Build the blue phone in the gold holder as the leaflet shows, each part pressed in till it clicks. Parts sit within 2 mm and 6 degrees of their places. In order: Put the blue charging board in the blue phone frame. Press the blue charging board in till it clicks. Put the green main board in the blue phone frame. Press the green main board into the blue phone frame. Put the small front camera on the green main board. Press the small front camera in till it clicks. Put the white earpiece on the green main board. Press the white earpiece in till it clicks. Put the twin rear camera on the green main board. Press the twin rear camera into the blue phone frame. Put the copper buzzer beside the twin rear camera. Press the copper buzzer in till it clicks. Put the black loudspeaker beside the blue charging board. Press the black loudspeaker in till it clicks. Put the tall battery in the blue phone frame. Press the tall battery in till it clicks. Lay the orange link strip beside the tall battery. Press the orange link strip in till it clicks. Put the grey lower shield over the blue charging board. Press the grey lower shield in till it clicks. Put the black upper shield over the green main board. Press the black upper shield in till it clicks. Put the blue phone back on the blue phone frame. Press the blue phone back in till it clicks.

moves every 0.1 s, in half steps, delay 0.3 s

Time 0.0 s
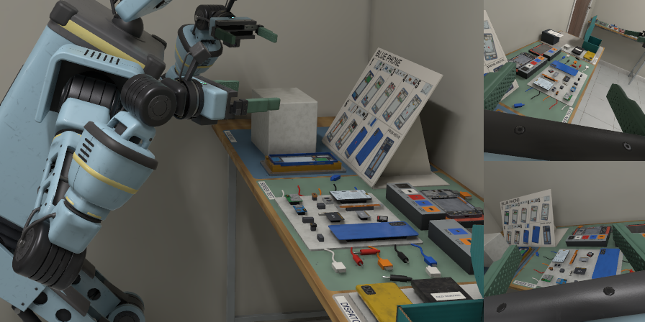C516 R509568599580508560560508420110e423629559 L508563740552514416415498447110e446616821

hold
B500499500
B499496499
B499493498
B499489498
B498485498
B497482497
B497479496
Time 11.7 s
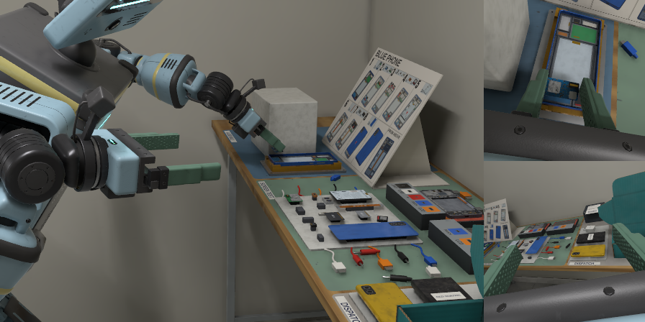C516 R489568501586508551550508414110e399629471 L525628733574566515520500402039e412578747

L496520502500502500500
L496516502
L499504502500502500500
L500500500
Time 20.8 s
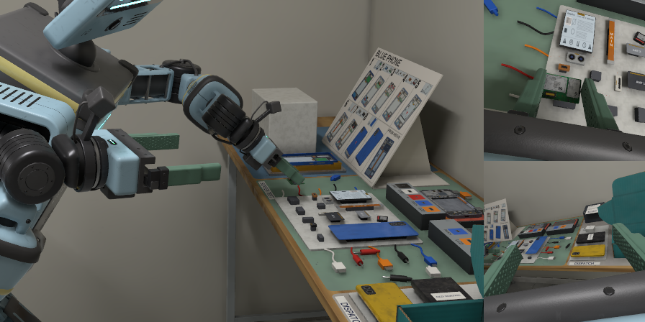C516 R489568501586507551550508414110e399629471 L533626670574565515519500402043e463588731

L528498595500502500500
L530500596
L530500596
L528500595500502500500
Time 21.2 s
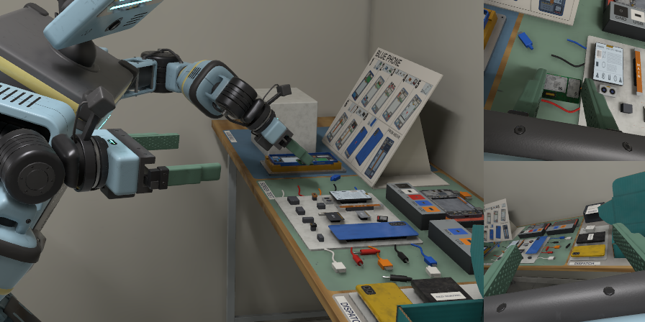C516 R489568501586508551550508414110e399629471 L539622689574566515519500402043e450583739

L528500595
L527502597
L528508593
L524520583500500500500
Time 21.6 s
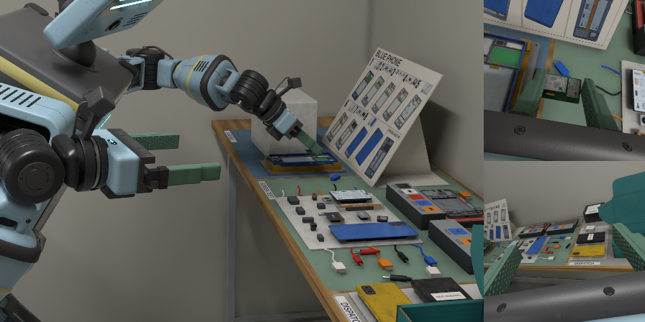C516 R489568501586507551550508414110e399629471 L546622711574566513517500402043e440582743

L521530566
L511536538
L505534515500500500500
L501522503
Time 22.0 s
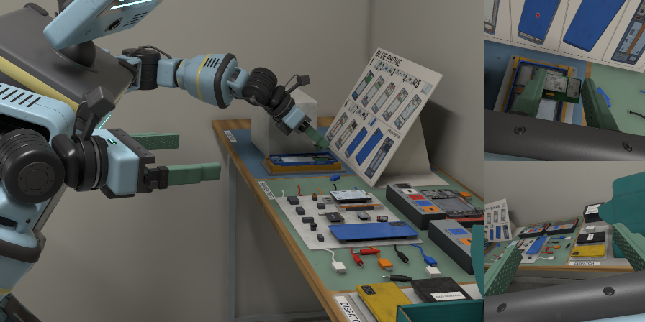C516 R489568501586508551550508414110e399629471 L552625730574566513517500401043e437583744

hold
hold
hold
L500502500
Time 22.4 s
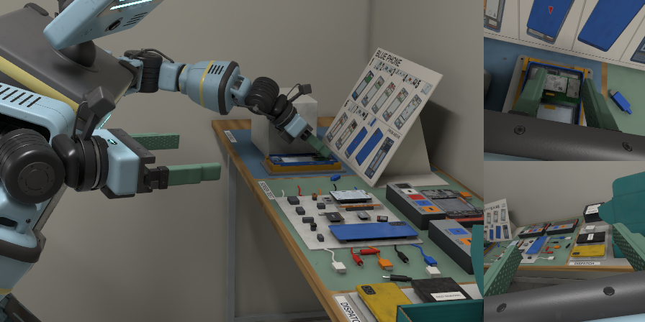C516 R489568501586508551550508414110e399629471 L554631733574566513517500401043e438584743

L501506498e503496499
L501508498e503494499
L500506500
hold
L500502500500500500510
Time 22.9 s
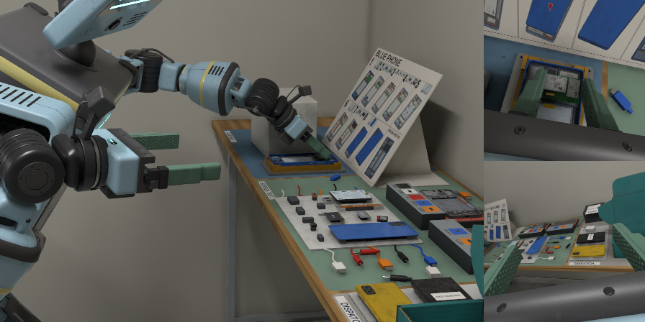C516 R489568501586507551550508414110e399629471 L554632733574566513517500401043e438584743

L500500500500500500508
hold
hold
hold
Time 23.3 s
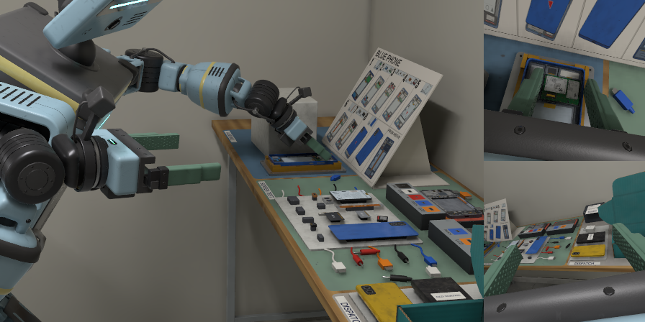C516 R489568501586508551550508414110e399629471 L553633733574566513517500401052e439583743

L500496500
L500494500
L500494500
L500496500
hold
L500498500
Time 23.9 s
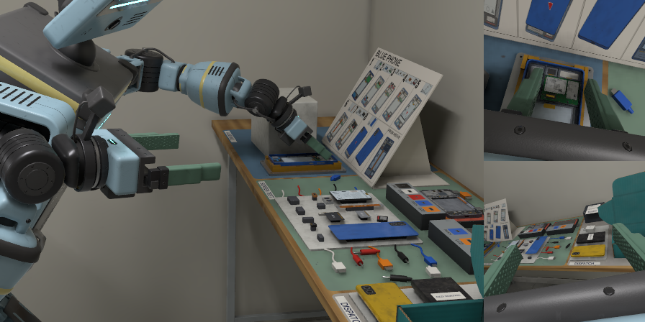C516 R489568501586508551550508414110e399629471 L553632733574566513517500401051e438583743

hold
hold
L500502500500500500467
L500504500
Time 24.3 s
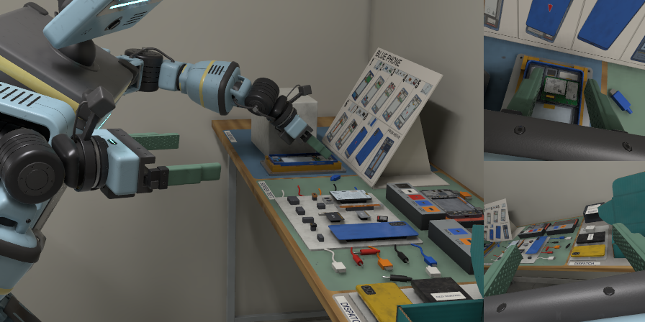C516 R489568501586508551550508414110e399629471 L553631733574566513517500401051e438583743

hold
L500502500
L500502500
L500504500
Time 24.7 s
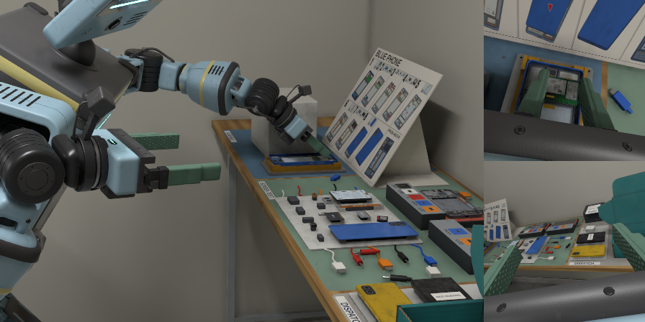C516 R489568501586508551550508414110e399629471 L553632733574566513517500401029e438583743

L500510500
L500514500
L497516501
L497516501
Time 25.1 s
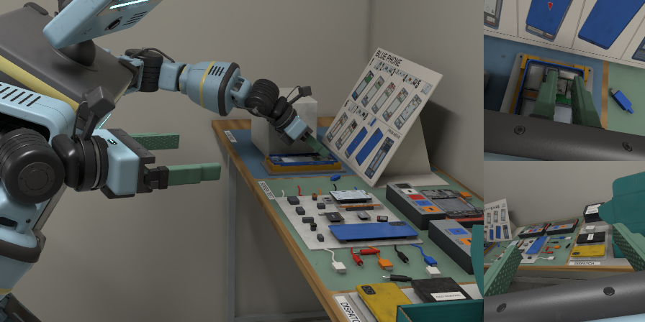C516 R489568501586508551550508414110e399629471 L553632733574566513517500401018e438583743

L497520501
L497526501501500503500
L496530502
L495532504
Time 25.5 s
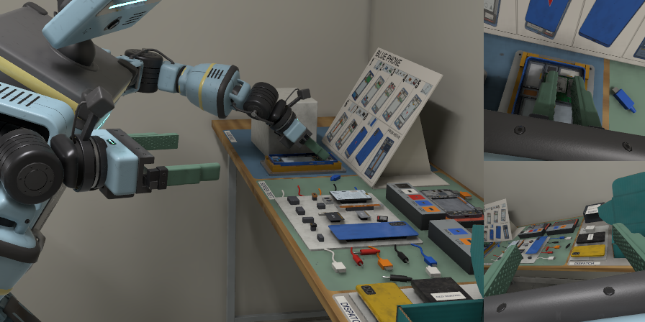C516 R489568501586507551550508414110e399629471 L553634733575565513517500401018e438584743

L496532502
hold
hold
L499518502
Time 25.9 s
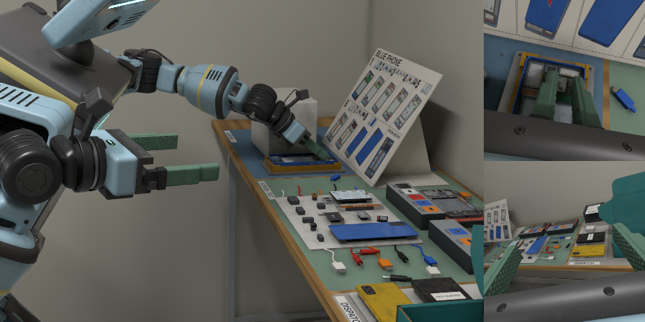C516 R489568501586507551550508414110e399629471 L553634733576563513517500401018e438584743

L501504503
L503494502
L501484498
L499462490
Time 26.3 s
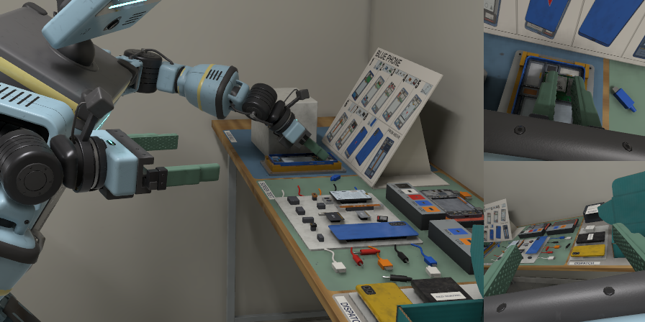C516 R489568501586507551550508414110e399629471 L553634733575564513517500401018e438584743

L497448479
L494454451
L491470420500500500508
L490484402
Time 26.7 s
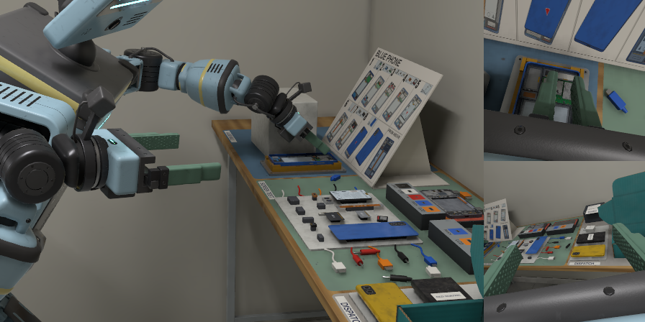C516 R489568501586508551550508414110e399629471 L553628731574566513517500401018e438583743

L490494400e533496490
L490500400
L490500400500498500500
L488502401
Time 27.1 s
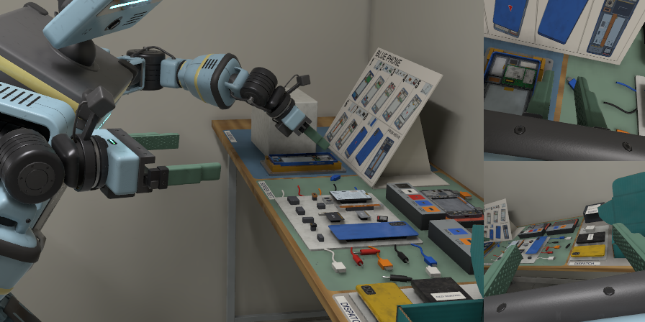C516 R489568501586508551550508414110e399629471 L551622714574566513517500401026e441583743

L488500401
L490500400
L490500400e566502462
L490502400
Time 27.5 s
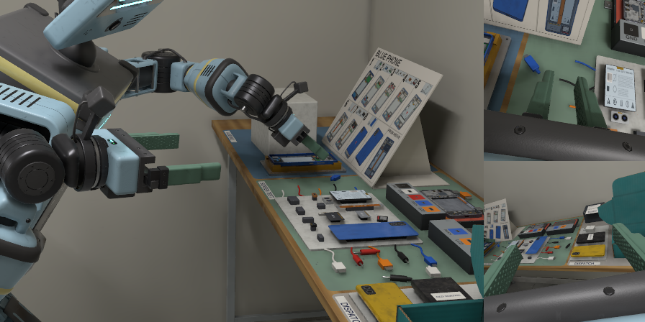C516 R489568501586508551550508414110e399629471 L548622692574566514518500402026e450583739

L488500401
L488500399500498500500
L490500400
L490502400e566504429
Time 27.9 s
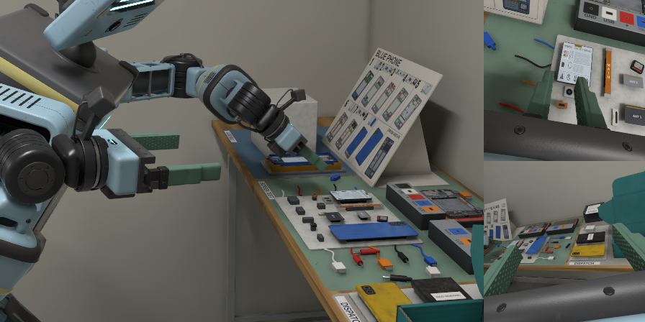C516 R489568501586508551550508414110e399629471 L545622670574566514518500402026e464585731

L488502401e562502424
L488502401e558506419
L488508401500500500500e552510417
L491518412e541514424
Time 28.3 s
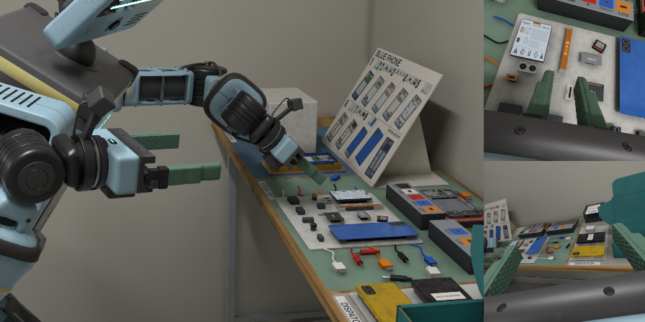C516 R489568501586507551550508414110e399629471 L542622648574566515519500402026e479587716

L493532431e530508436
L495538461e517496463
L498534484e507500483
L499520497e501506496
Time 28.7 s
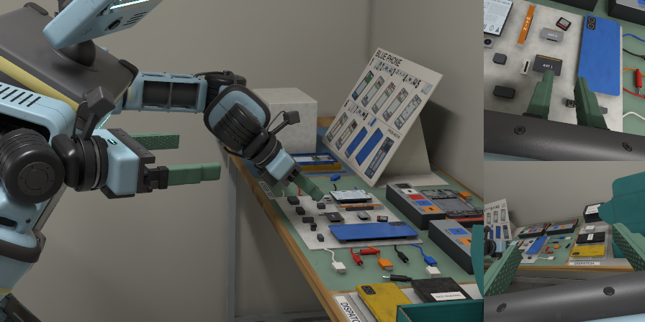C516 R489568501586508550550508414110e399628471 L540625627574566515519500402026e490589698

Le499502502
hold
L500500500
L500502500
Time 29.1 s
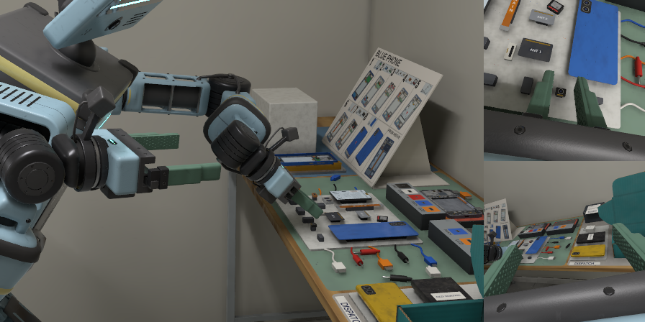C516 R489568501586508551550508414110e399629471 L539631624574566515519500402026e493589693

L500510500
L500516500
L500520500
L500518500
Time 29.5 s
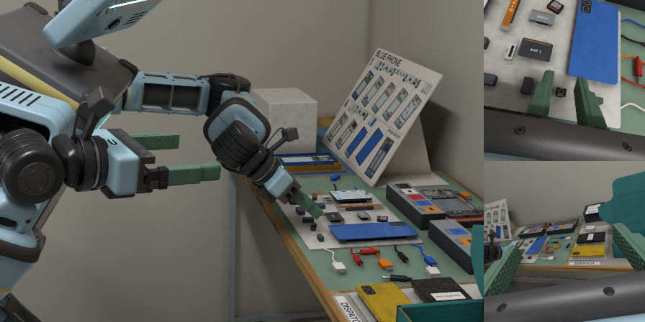C516 R489568501586508551550508414110e399629471 L539631624574566515519500402026e493589693

L500514500500502500500
L500508500
L500504500
hold
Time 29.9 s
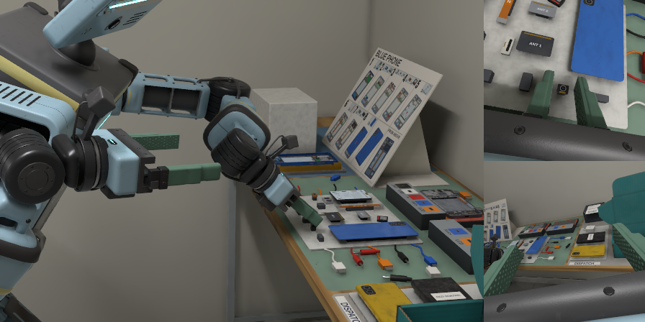C516 R489568501586508551550508414110e399629471 L539635624574566515519500402026e492591693

L500500500500500500495
hold
L500500500500500500495
L500500500500500500495
hold
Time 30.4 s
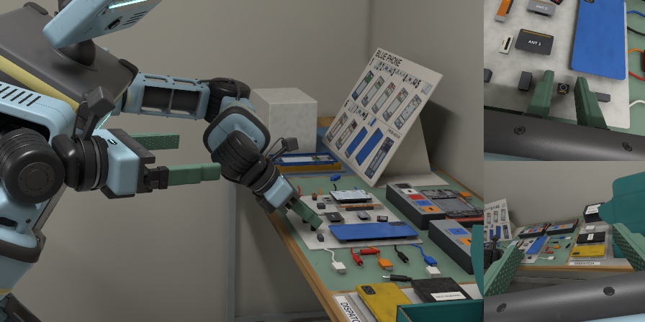C516 R489568501586508551550508414110e399629471 L539636624574566514518500402025e492592693

L500500500500500500495
hold
L500500500500500500496
hold
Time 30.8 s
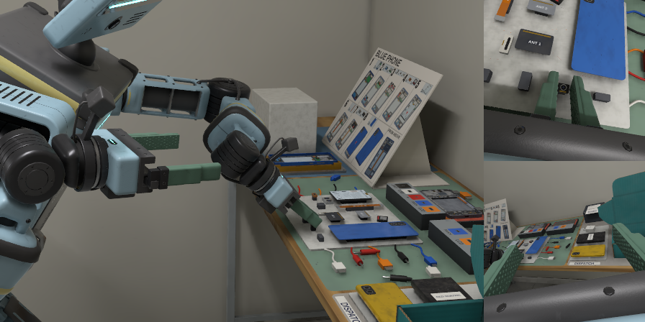C516 R489568501586508551550508414110e399629471 L539636624574566514518500402016e492592693

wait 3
L501472503
L501446510
L505438539
L512446573e472462568
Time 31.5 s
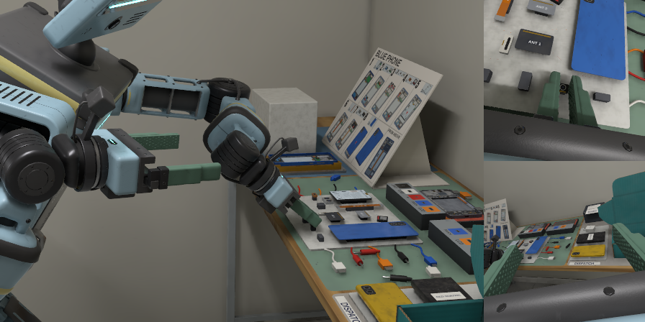C516 R489568501586508551550508414110e399629471 L539636624574566514518500402012e492592693

L517466595e457472584
L515486604e445488586
L517496609e438494583
L517500609e432492582
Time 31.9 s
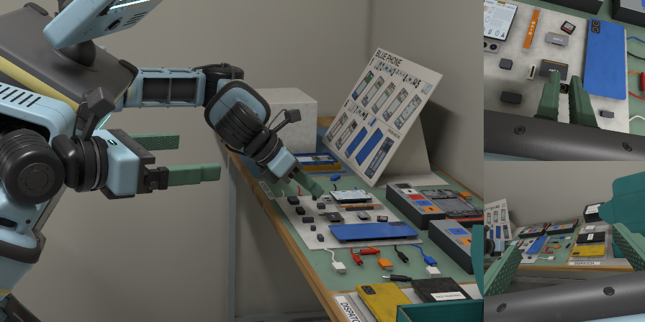C516 R489568501586508551550508414110e399629471 L541623635574565514518500402012e489585701

L517500609
L516500606
L516500606
L517500609500498500500
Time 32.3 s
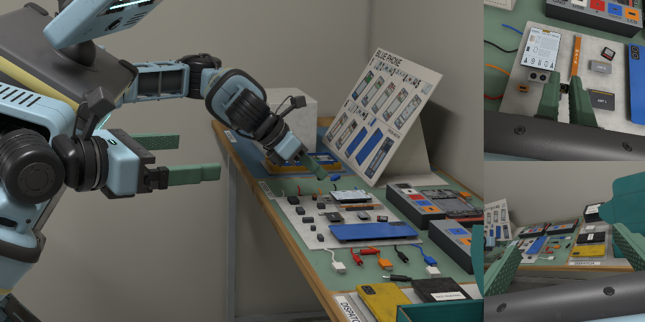C516 R489568501586508551550508414110e399629471 L545622659574565514518500402012e476583720

L517500609e434494542
L518500608e438492536
L517500609e446494527
L517500609e451494523
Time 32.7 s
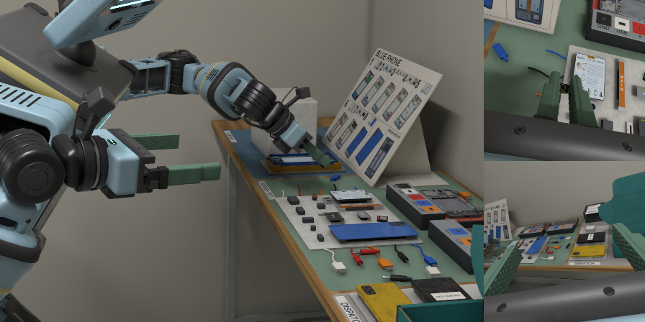C516 R489568501586507551550508414110e399629471 L549622683574566514519500402012e461583733

L515500608
L514500605
L516502606
L517508605
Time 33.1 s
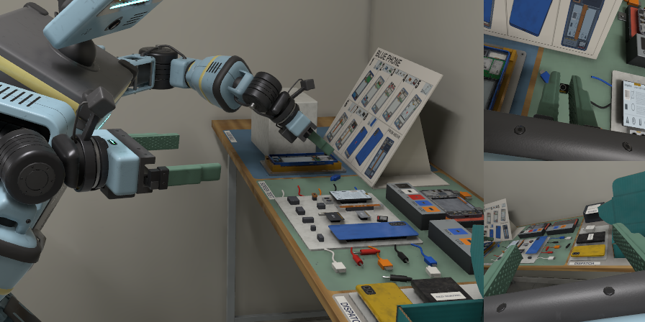C516 R489568501586508551550508414110e399629471 L553622707574566514519500402012e449581740

L514520595
L511536577
L506544545
L502540516
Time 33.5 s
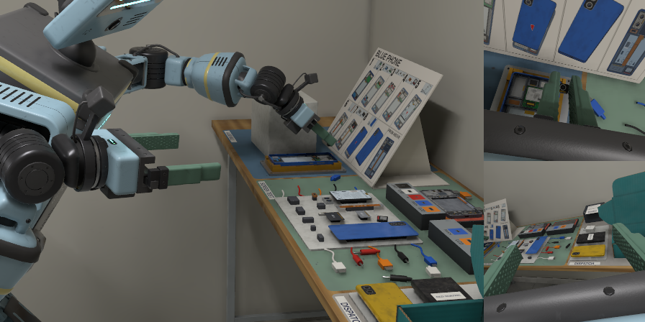C516 R489568501586508551550508414110e399629471 L557623730574566514519500402012e442581742

L500522500
L500508500
hold
hold
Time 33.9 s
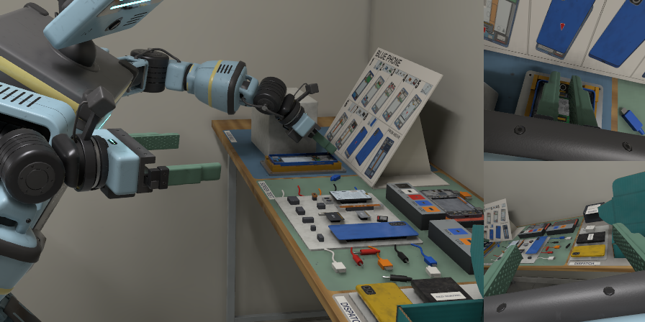C516 R489568501586508551550508414110e399629471 L558632738574566514519500402012e442583742

L499502497
L501504496499500502500
L501506498
L500506500
hold
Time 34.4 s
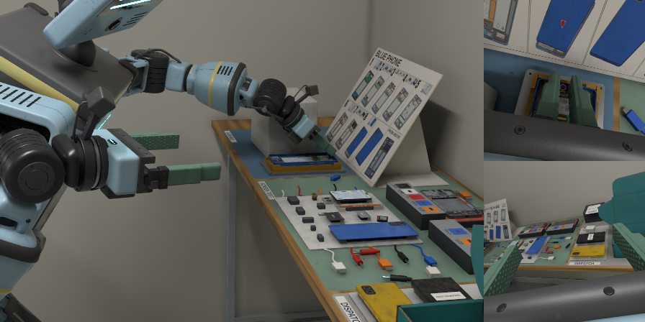C516 R489568501586508551550508414110e399629471 L558633738574566515519500402012e442584742

L500502500502500501510
L500502500502500501506
hold
L500500500
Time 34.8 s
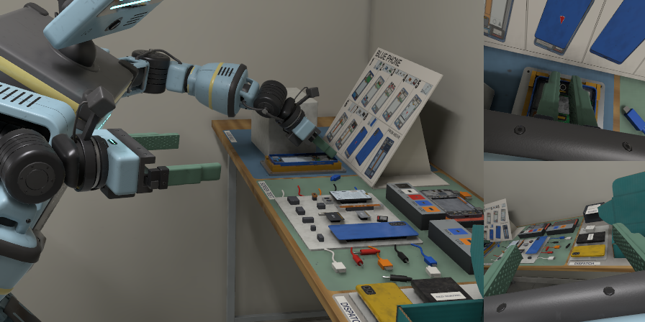C516 R489568501586508551550508414110e399629471 L558634738574566514519500402012e443584742

L500498500
L500494500
L500490500e500492500
L500488500e497492501
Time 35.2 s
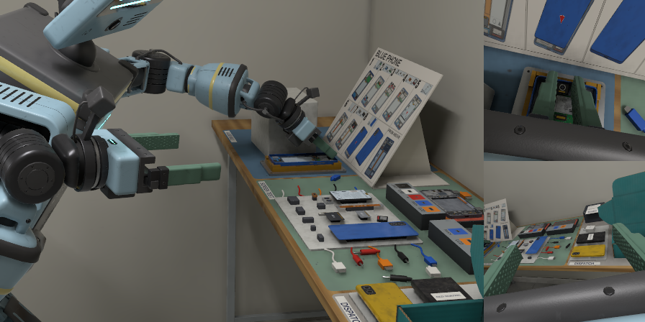C516 R489568501586508551550508414110e399629471 L559634738573566515519501402018e443584742

L500490500e499492502
hold
hold
hold
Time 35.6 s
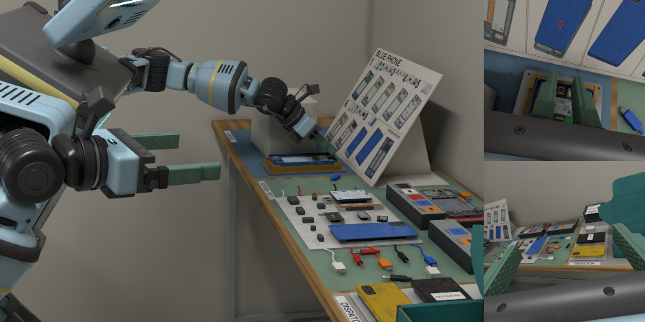C516 R489568501586508551550508414110e399628471 L559632738573566515519501402018e443583742

hold
L500502500498500499482
L500504500
L499504502
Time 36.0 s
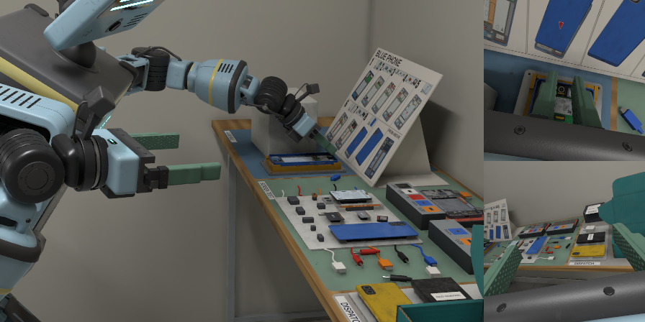C516 R489568501586508551550508414110e399629470 L558631738573566515519501402018e443582742

L500504500
L500508500
L500510500
L500512500
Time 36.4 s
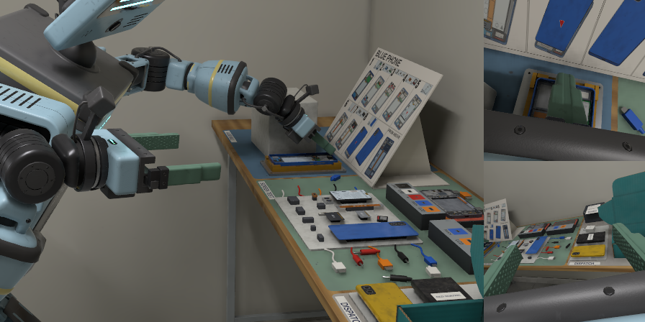C516 R489568501586508551550508414110e399629471 L558632738574566514519500402000e443582742

L497514501
L496518502
L496524502
L498526503499500504500
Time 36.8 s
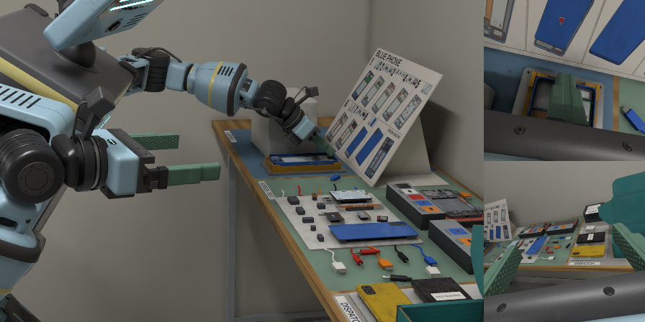C516 R489568501586507551550508414110e399629471 L558633738574565514519500402000e443583742

L496528502
hold
hold
L498528503
